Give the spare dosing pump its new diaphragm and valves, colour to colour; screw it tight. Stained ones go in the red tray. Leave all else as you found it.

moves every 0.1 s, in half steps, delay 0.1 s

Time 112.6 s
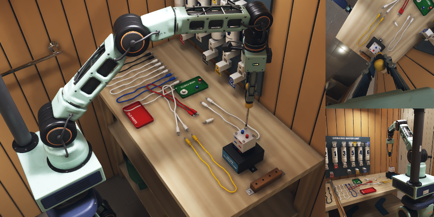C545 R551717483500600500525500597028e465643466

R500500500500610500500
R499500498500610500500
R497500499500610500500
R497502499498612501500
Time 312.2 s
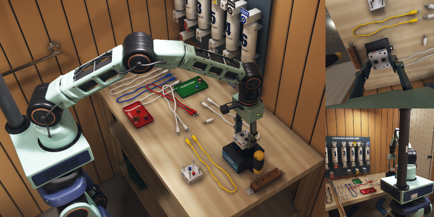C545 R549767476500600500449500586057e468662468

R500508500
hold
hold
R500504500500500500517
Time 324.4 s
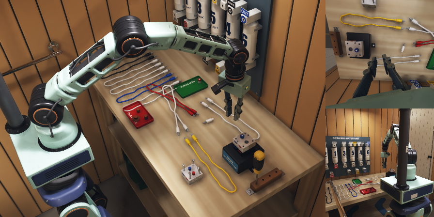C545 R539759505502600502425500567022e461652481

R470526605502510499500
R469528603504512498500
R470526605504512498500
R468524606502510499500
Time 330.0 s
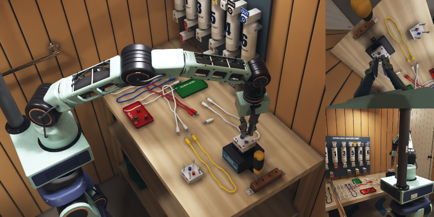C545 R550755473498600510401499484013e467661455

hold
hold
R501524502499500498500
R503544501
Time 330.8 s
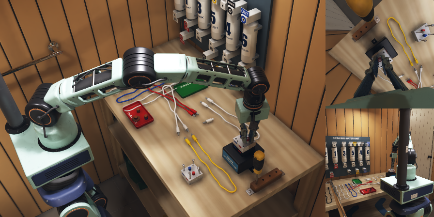C545 R551761473500600509401501484013e468663455

hold
R498504501
R498500501
R500498500
R500500500
R500504500
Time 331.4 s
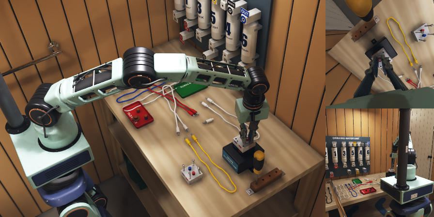C545 R551761473499600509401500484013e468663455

R500508500
hold
hold
R503506501500476500500
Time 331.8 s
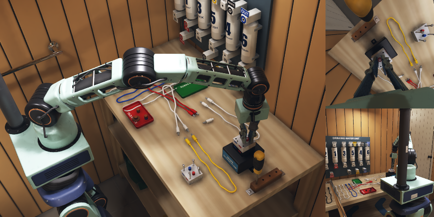C545 R550761473499600509401500484013e469663455

R503506501500448500500
R503506501500428500500
R503500501500418500500
R501500502502424499500
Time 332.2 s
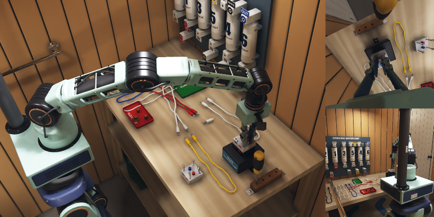C545 R551762473495600507416500445013e471668454

R501502502502440499500
R500502500500466500500
R500502500500488500500
hold
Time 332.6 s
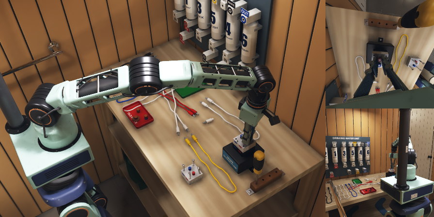C545 R551762473493600505441500419013e472671454

hold
R500506500
R500510500
R500512500
hold
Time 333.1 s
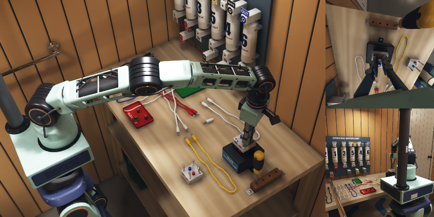C545 R551762473493600505442500419013e472671454

hold
R500512500500526500500
R500512500500556500500
R500510500500576500500
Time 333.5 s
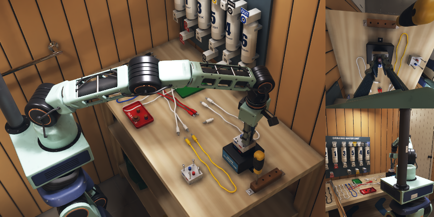C545 R551763473495600507427501432013e471669454

R500508500500586500500
R500506500500576500500
R500500500500556500500
R500502500501530502500
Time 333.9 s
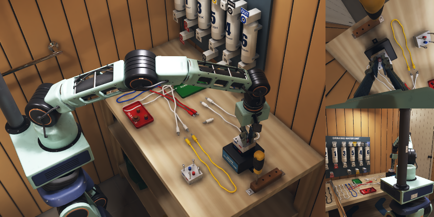C545 R551764473499600509402501479013e469664455

hold
R500502500500502500500
hold
hold
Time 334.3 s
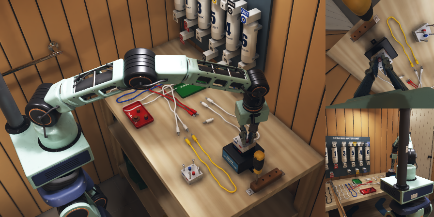C545 R550764473499600509401501484013e469664455

R500502500500500500510
R500502500500500500509
hold
hold
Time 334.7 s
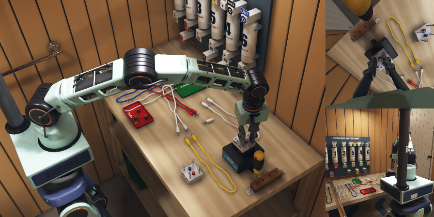C545 R550764473499600509401500484022e469664455

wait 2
R500490500
R495476498498502501500
R467468490498522501500
R435472483498544501540
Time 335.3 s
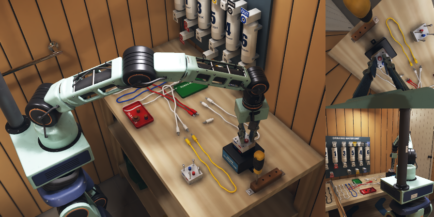C545 R549760473499600508401500487022e468662455

R410494474496560500540
R398524471494570501540
R396540472495570504540
R393544471495572504530
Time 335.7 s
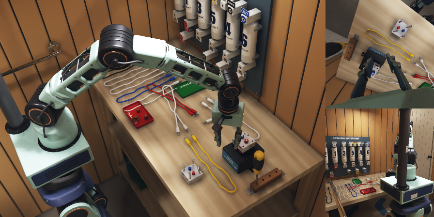C545 R527763466503600504408501539060e453642455

R390544470495572504500
R394542472496570506500
R413534475498558505500
R434526483498544505500
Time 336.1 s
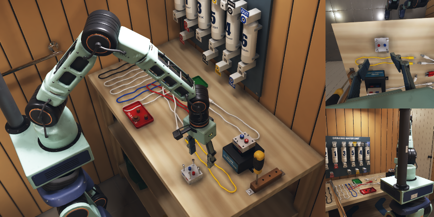C545 R505771459502600501439500579076e446634459

R461514491498526505500
hold
R500502500
R500502500500498500500
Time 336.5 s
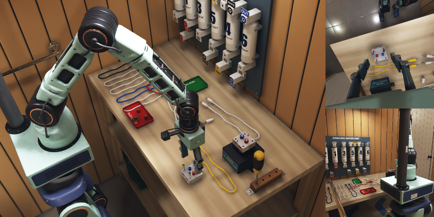C545 R500773458500600500449500586076e446634460

R500500500
hold
R500504500
R500520500
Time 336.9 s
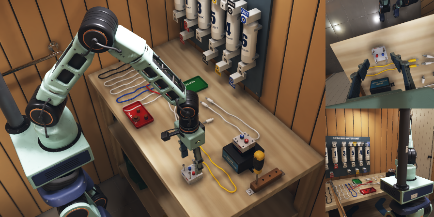C545 R500774458500600500448500585076e446634460

R500538500
R500552500
R500554500
R500552500
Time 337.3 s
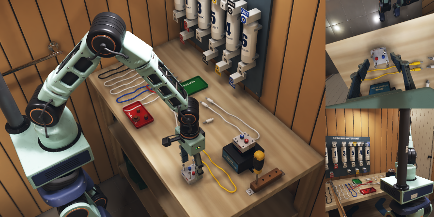C545 R500784458500600500448500585076e452640459

R500544500
R500526500
hold
R500500500
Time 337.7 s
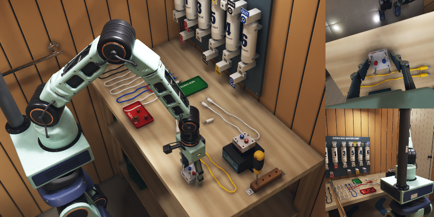C545 R500790458500600500448500585076e456643459

R500500500500500500460
R500500500500500500460
R500500500500500500460
R500500500500500500460
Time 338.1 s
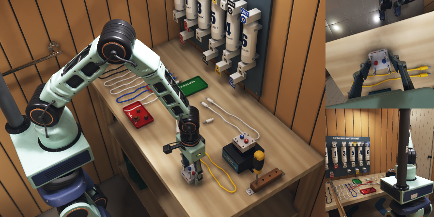C545 R500790458500600500448500585057e456643459

R500500500500500500490
R500500500500500500490
R500500500500500500490
hold
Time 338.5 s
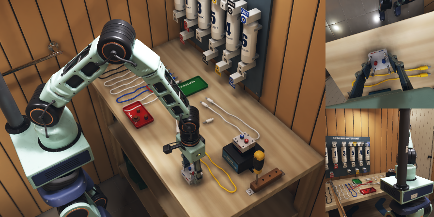C545 R500790458500600500448500585057e456643459

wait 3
R500482500
R500464500
R500452500
R503444503
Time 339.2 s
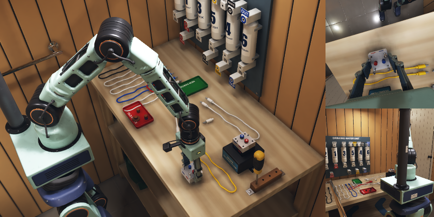C545 R500786458500600500448500585057e453641459

R526434510
R552424519
R575426526
R585430530
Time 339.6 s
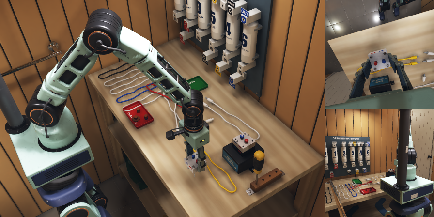C545 R508770461500600500448500585057e448636462

R588434531
R590434530
R588436531
R590440530
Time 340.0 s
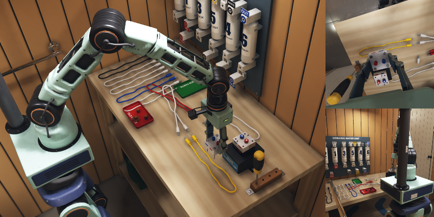C545 R527755468499600500448500585057e453640465

R593450533
R593468533501502497500
R567506523
R533538510
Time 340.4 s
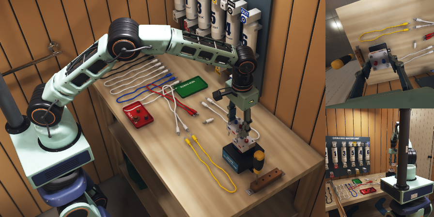C545 R544747475499600500448500586057e461650468

R512532501
R504510500
R502498499500500500500
hold
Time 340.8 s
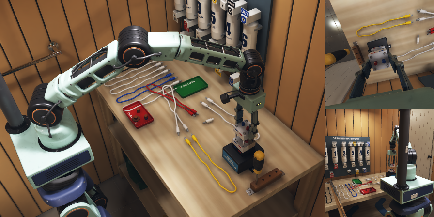C545 R549752476500600500449500586057e465656469

hold
hold
R498504501
R500512500500498500500
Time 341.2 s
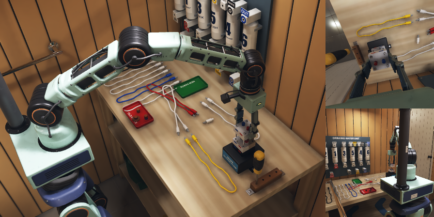C545 R549752476500600500449500586057e465656469

R500518500
R500520500
R499522498
R500522500
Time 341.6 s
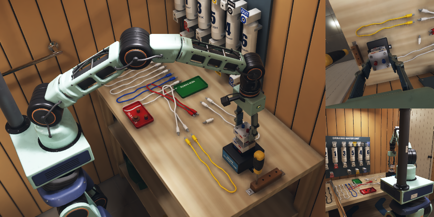C545 R549757476500600500448500585057e466657469

R500514500
hold
hold
hold
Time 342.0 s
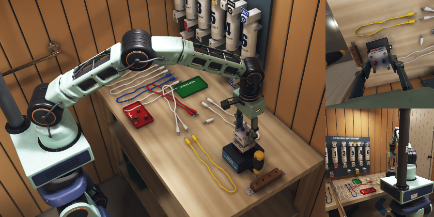C545 R549759476500600500448500585057e467658469

hold
R500478500
R500460500
R500468500
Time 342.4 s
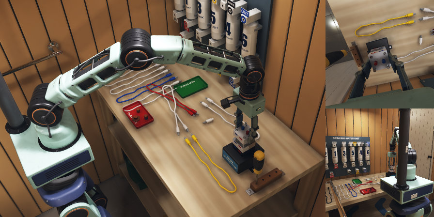C545 R549755476500600500448500585057e466656469

R497492499
R500512500
R500518500
R500522500
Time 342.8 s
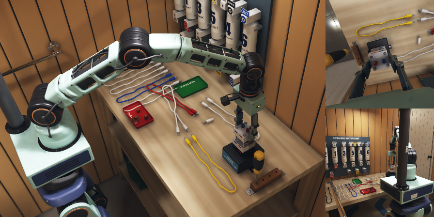C545 R549756476500600500448500585057e466657469

R500520500
R500512500
hold
hold
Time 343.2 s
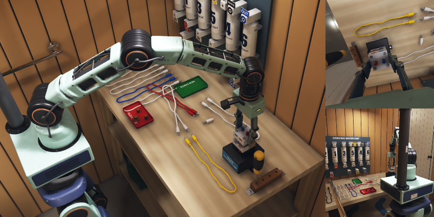C545 R549759476500600500448500585057e466658469

R500502500
R500504500
R500508500
R500512500
R500516500
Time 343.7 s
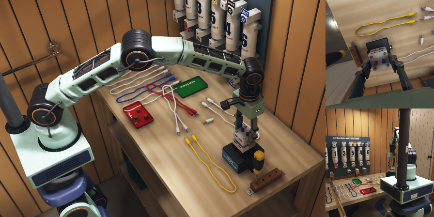C545 R549760476500600500448500585057e467659469

R500516500
hold
R500502500
hold
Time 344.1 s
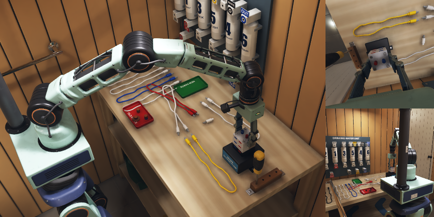C545 R549763476500600500448499585057e467660469

hold
R500504500499500498517
hold
hold
hold
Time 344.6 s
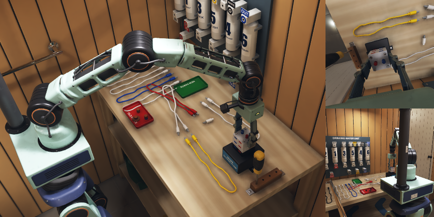C545 R549764476500600500448500585071e467659469

R500498500
hold
hold
hold
R500464500
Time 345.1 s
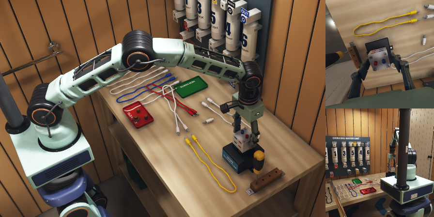C545 R549763476500600500448500585074e467659469

R500428500
R498398501
R498390501
R500398500
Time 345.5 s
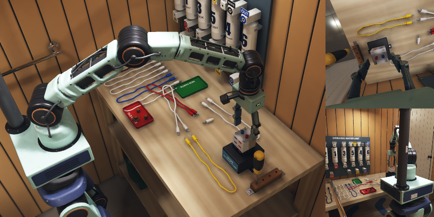C545 R549747476501600500448501585074e463652469

R500414500
R500452500
hold
hold
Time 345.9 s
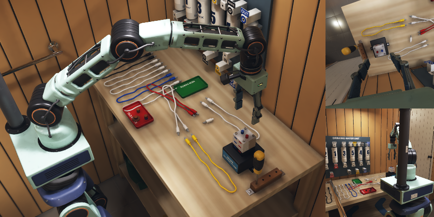C545 R549731476501600500448500585074e461650469

R500502500
B500499500
B500495500
B500489499
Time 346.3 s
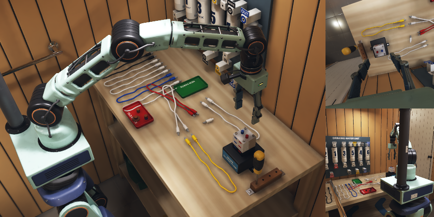C545 R549732476500600500448500585074e462650468

B500481499
B500475499
B501470499
B501469499
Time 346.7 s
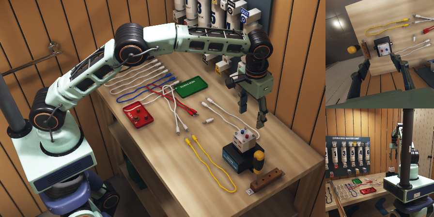C545 R553732469501600500448500586074e465650462

B500471499
B500474499
B500479499
B500486499
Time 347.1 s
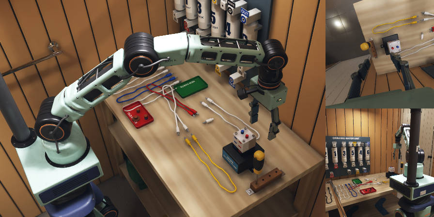C545 R560732456500600500449500586074e473650449

hold
hold
hold
hold
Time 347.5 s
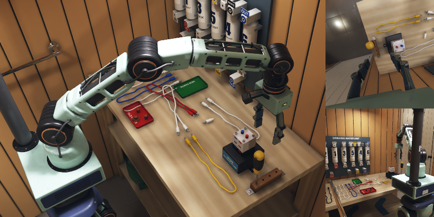C545 R561732454500600500449500586074e474650448

hold
hold
hold
R497502493500474500484
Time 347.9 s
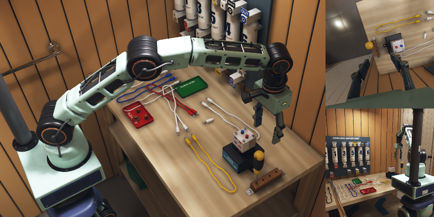C545 R561732454500600500449500586074e474650448

R494506485500444500500
R490508478500424500500
R490510476500412500500
R489510474500406500500
